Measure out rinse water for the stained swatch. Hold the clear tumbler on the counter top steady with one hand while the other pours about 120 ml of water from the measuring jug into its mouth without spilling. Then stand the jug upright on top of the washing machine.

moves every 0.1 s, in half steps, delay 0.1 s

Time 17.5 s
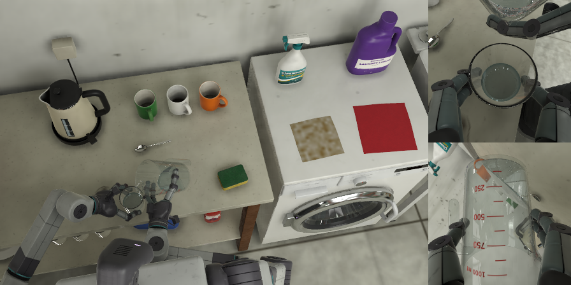C564 R460883406503513599430571493107t500437647i512561648m488562647e549892332 L433904395563570533547500412067t500545645i512461646m488461646e345886301

hold
hold
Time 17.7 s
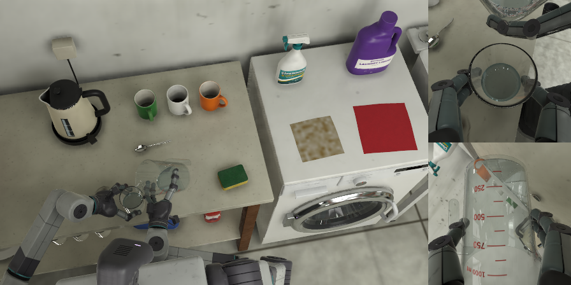C564 R460883406503513599430571493107t500437647i512561648m488562647e549892332 L433904395563570533547500412067t500545645i512461646m488461646e345886301

R508498501497500504500 Lt500485499i500512499m500512499
R517496507496500510500 Lt500499500i500501500m500501500
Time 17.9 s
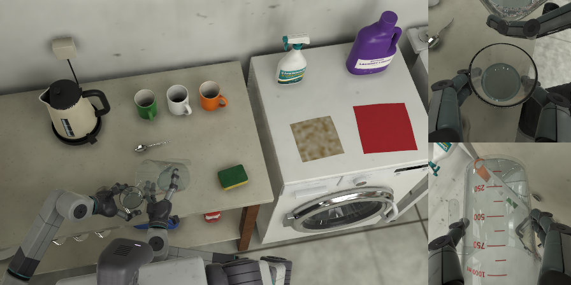C564 R460883406503513599430571493107t500437647i512561648m488562647e549892332 L433904395563570533547500412067t500545645i512461646m488461646e345886301

R532496516493500515500 Lt500501500i500499500m500499500
R545496522490500523500 Lt500501500i500498500m500498500
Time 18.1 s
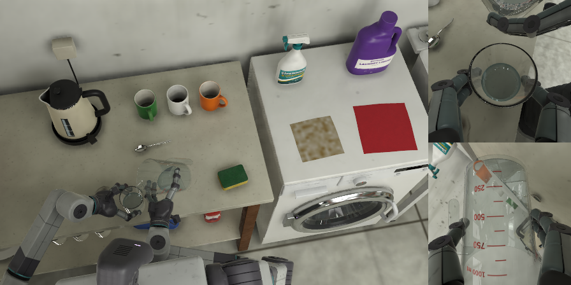C564 R462883407503515599428569492107t500437647i512561648m488562647e550892331 L433904395563570533547500412068t500546645i512460647m488461647e345886301

R558496530487500528500 L499492496t500501500i500498500m500498500
R565494535484500532500 L491486492t500502500i500498500m500498500
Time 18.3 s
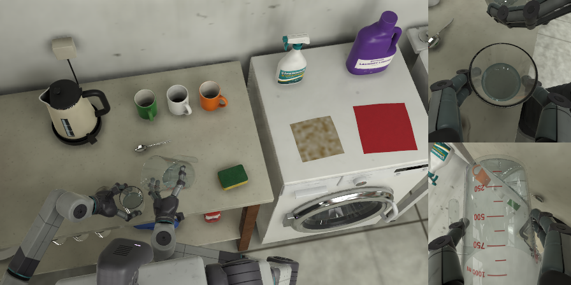C564 R466883409501518598423563489107t500437647i512561648m488562647e555890330 L433904395563570533547500412071t500548645i512459647m488459647e345886301

R571492538484502534500 L482476489t500508500i500490500m500489500
R574492541486504534500e566454495 L472466483t500512500i500485500m500485500
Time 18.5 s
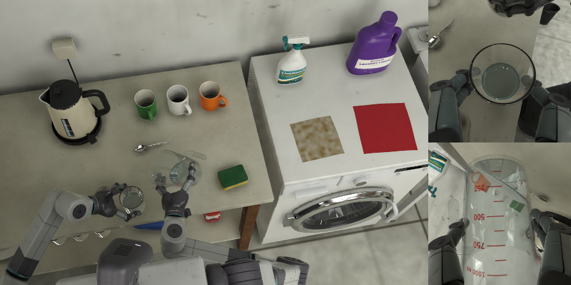C564 R473883413499524597416552486107t500437647i512561648m488562647e562887329 L432903395563570533547500412073t500548645i512458647m488458647e344886300

R581492548488510533500e563450497 L461452477t500515500i500482500m500481500e472482483
R586492555489514531500 L452442472t500518500i500481500m500482500e467476478
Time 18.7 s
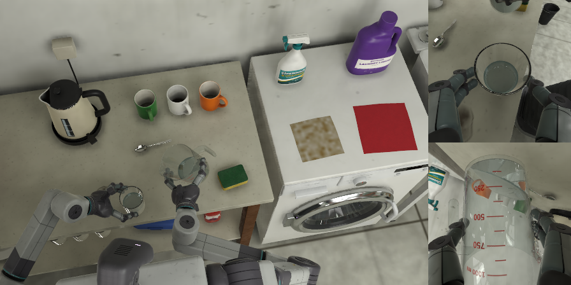C564 R481882418496529596410540484107t500437647i512561648m488562647e569882328 L429900393563571533547500412086t500554646i512451647m488451647e341884299

R587490560492518525500 L445436468t500516500i500482500m500482500e459470477
R589490564497524520500 L443434468t500512500i500487500m500487500e457466476
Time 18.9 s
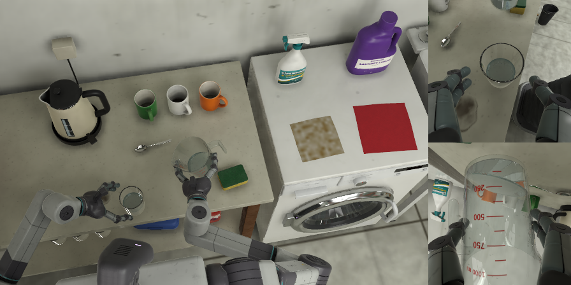C564 R490882424497533594405528487107t500437647i512561648m488562647e575876328 L424894391562570534547500412108t500564646i512440647m488439647e338881297

R584492565498528514500 L452442472
R584490567500530510500 L462452475t500501500i500498500m500498500
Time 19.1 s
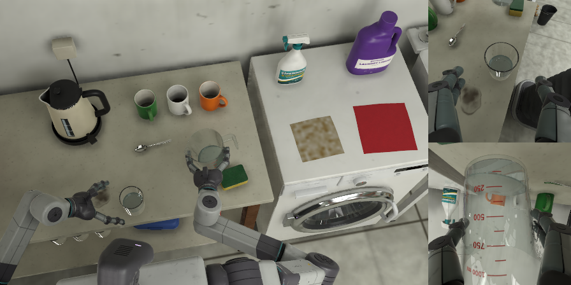C564 R500882431502535594402520495107t500437647i512561648m488562647e579873328 L418887387562570534547500412126t500574646i512428647m488428647e333878294

R584488567501532506500 L472468483
R584490567501532506500 L484480489
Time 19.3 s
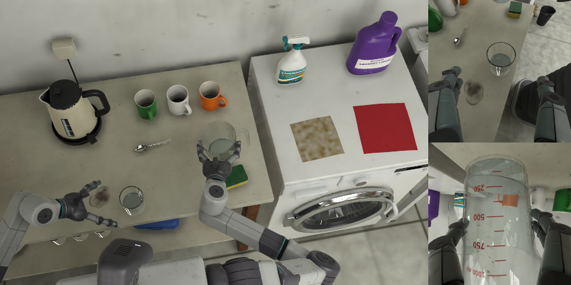C564 R509881438511535593401516506107t500437647i512561648m488562647e578873329 L413882385563570534547500412126t500576646i512426647m488426647e329874292

R584490567501532506500
R582490567501532506500 L498496498
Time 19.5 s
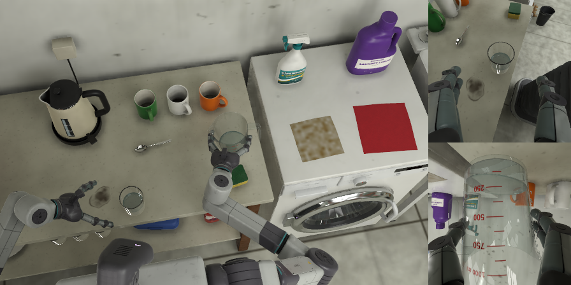C564 R518880446521535591402513517107t500437647i512561648m488562647e577874331 L411880384563570533547500412126t500575646i512426647m488426647e328873291

R582488567501532506500
R580488566501532506500
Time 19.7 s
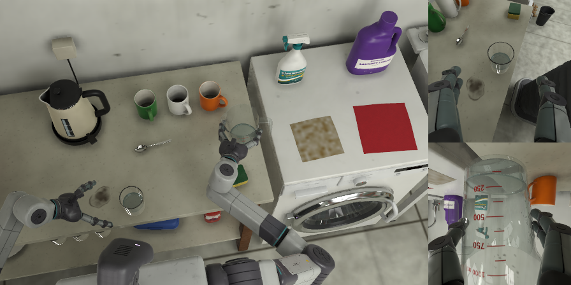C564 R528880453531536588405511529107t500437647i512561648m488562647e574875334 L411880384563570533547500412126t500575646i512426647m488426647e328873290

R584488567501534506500e471500550
R582488567501532506500e471496554
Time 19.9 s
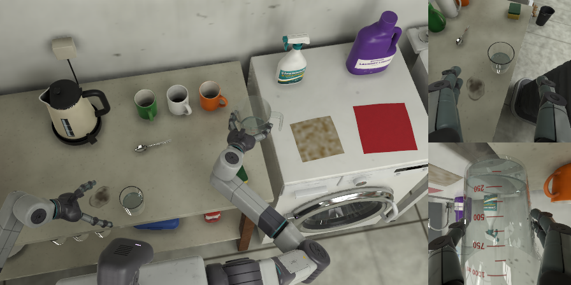C564 R537879461540537584409508540107t500437647i512561648m488562647e571876339 L411880384563570533547500412126t500575646i512426647m488426647e328873290

R582488567501530504500
R578490566501530504500
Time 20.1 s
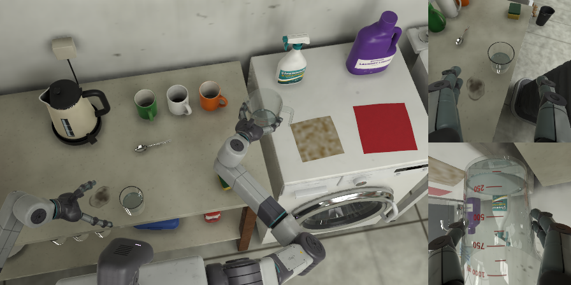C564 R546878468549537579414506551107t500437647i512561648m488562647e568875344 L411880384563570533547500412126t500575646i512426647m488426647e328873290

R575492561501530506500
R568496556501526506500
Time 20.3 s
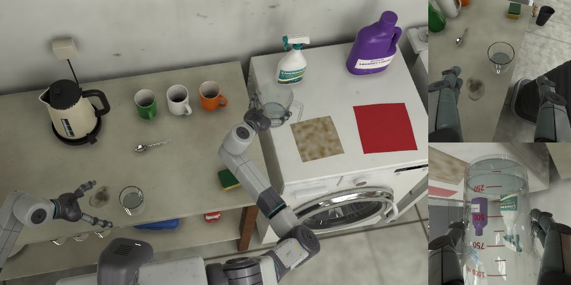C564 R555878475557538573420505560107t500437646i512561648m488562647e565875350 L411880384563571533547500412126t500575646i512426647m488426647e328873290

R559508549499522504500
R548520539500516502500
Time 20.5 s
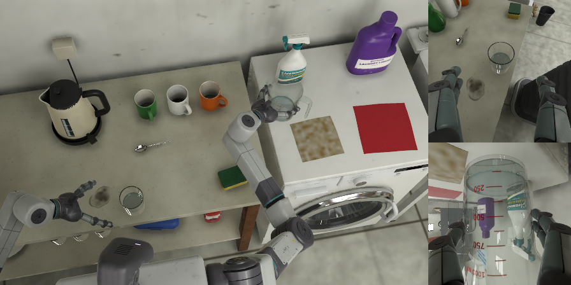C564 R563878481563540566427502568107t500437646i512561648m488562647e561874356 L411880384563571533547500412126t500575646i512426647m488426647e328873290

R532532526502510502500
R522536516502506500500
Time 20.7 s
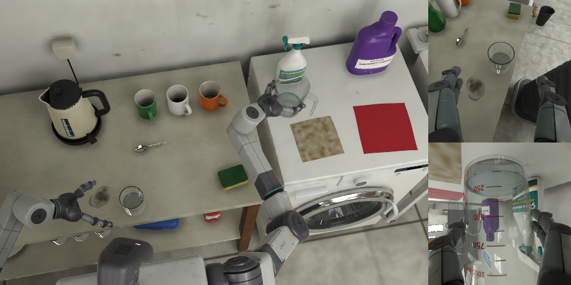C564 R569880486567541562432502573107t500437646i512561648m488562647e557872360 L411880384563571533547500412126t500575646i512426647m488426647e328873290

R509534508
R504526503
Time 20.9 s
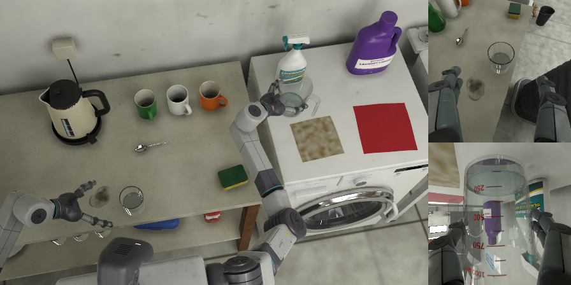C564 R571885488569541560434501575107t500437646i512561648m488562647e556872362 L411880384563570533547500412126t500575646i512426647m488426647e328873290

R502518498500500500500
R500510498
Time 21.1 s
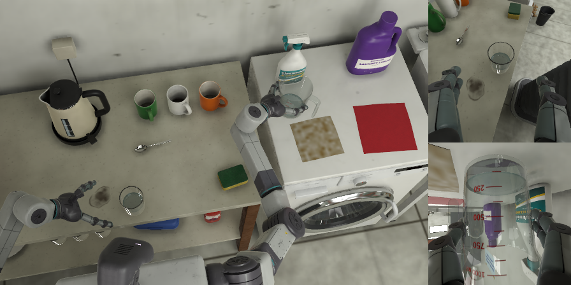C564 R572888489569541560434501575107t500437646i512561648m488562647e555873362 L411880384563570533547500412126t500575646i512426647m488426647e328873290

Rt500536500
hold
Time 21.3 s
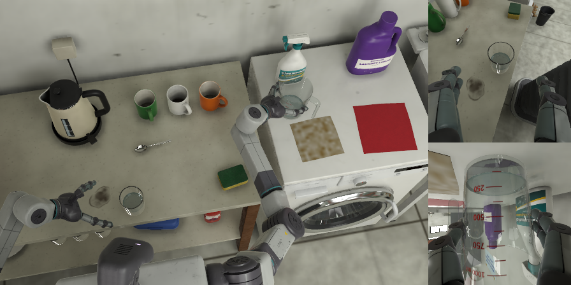C564 R572889489569541560434501575107t500437646i512561648m488562647e555873362 L411880384563570533547500412126t500575646i512426647m488426647e328873290

hold
R500500498t500518502i500485502m500484503
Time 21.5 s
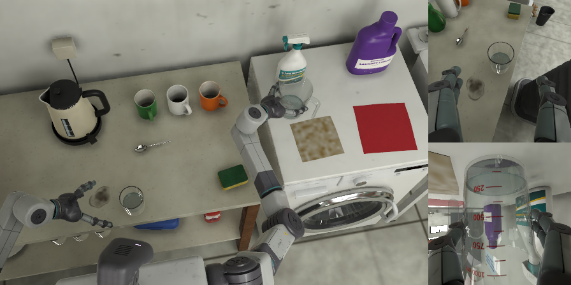C564 R572889489569541560434501575107t500436646i512561648m488561647e555873362 L411880384563570533547500412126t500575646i512426647m488426647e328873290

Rt500500501i500501500m500500501
R499500496t500499500m500501500
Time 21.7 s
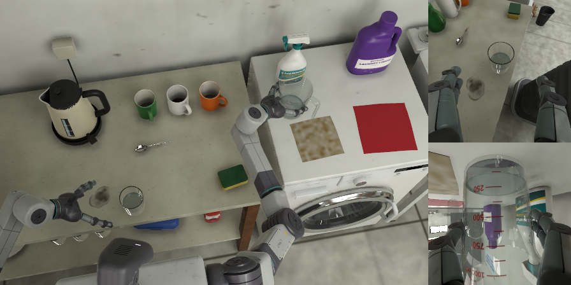C564 R572890489569541560434501575108t500436646i512561648m488561647e555873362 L411880384563570533547500412126t500575646i512426647m488426647e328873290

Ri500502500m500501500 L500496498
Rt500500501i500502500m500501500
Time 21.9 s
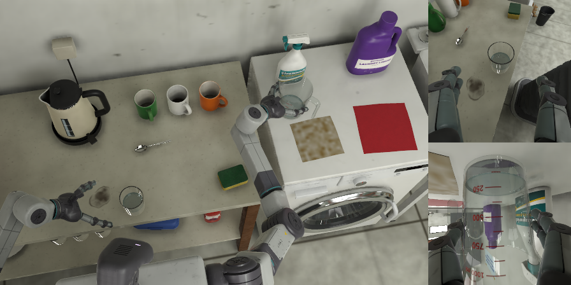C564 R572890489569541560434501575112t500433646i512562648m488564647e555873362 L411880384563570533547500412126t500575646i512426647m488426647e328873290

Rt500499501i500503501m500501501
Rt500494501i500508500m500508500
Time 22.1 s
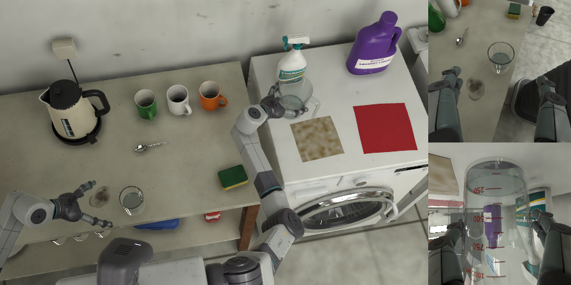C564 R572890489569541560434501575114t500433646i512563648m488565647e555873362 L411880384563570533547500412126t500575646i512426647m488426647e328873290

Rt500491499i500508499m500510500
Rt500493499i500507498m500508499
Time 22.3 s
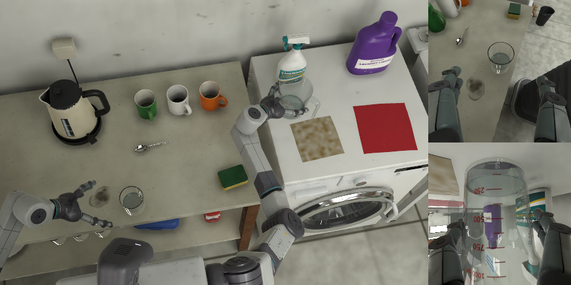C564 R572890489569541560434501575119t500431647i512566649m488568647e555873362 L411880384563570533547500412126t500575646i512426647m488426647e328873290

Rt500497499m500502500
Rm500499500
